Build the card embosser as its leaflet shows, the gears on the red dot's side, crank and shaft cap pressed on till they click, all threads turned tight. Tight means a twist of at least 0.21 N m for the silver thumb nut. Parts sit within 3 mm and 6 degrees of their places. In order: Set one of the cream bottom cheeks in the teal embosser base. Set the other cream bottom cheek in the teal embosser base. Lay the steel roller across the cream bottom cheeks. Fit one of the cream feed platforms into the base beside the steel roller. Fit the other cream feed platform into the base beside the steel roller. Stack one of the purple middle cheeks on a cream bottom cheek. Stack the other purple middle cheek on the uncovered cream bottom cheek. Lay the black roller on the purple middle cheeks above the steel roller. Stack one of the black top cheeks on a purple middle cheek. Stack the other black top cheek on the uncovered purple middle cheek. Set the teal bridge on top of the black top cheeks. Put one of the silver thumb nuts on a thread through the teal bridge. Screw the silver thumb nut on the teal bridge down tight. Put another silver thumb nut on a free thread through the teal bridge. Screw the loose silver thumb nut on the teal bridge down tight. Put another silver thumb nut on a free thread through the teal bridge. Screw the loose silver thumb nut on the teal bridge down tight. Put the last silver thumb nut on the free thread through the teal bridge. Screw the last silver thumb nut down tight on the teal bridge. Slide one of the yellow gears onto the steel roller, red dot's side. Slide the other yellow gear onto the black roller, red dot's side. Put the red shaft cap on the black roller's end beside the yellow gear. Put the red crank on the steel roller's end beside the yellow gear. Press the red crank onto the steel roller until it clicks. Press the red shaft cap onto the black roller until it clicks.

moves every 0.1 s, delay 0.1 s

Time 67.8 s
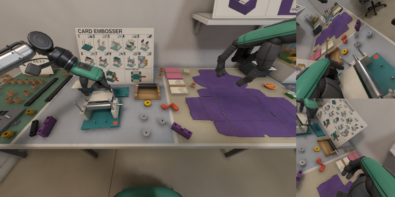C546 R555535307500600500453500588036t515521624i524572625m506572625r490541566l479539560e624523235 L447568330501600502400501492070t515511623i515396624m506456574r490460566l478461560e380537260 E500532

L490466506505500501500
L479485513509499501500
L468506520510499501500
L462517524510500501500
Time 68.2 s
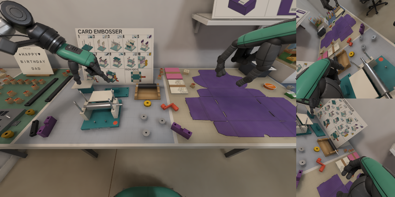C546 R555535307500600500453500588036t515521624i524572625m506572625r490541566l479539560e624523235 L442555333500600509400501492070t515511623i515396624m506456574r490460566l478461560e380533261 E500532

L460520526510500501500
L460518527510499502500
L460515527510499502500
L461513525509500501500
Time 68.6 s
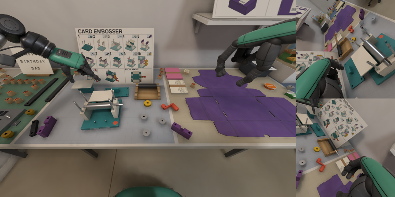C546 R555535307500600500453500588036t515521624i524572625m506572625r490541566l479539560e624523235 L427562344498597522400500491070t515511623i515396624m506456574r490460566l478461560e379535258 E500532

L467510522508500501500
L476509516506500501500e501499502
L487505509
L495500503502499501500
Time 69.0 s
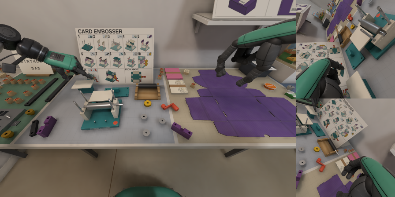C546 R555535307500600500453500588036t515521624i524572625m506572625r490541566l479539560e624523235 L413567354498594533400500491070t515511623i515396624m506456574r490460566l478461560e379536259 E500532

hold
hold
hold
hold
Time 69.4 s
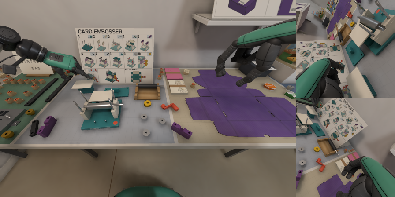C546 R555535307500600500453500588036t515521624i524572625m506572625r490541566l479539560e624523235 L412567355496594534400500491070t515511623i515396624m506456574r490460566l478461560e379536259 E500532

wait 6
L500510501500501500500
L500520502
L500525503500501500500
L500521503
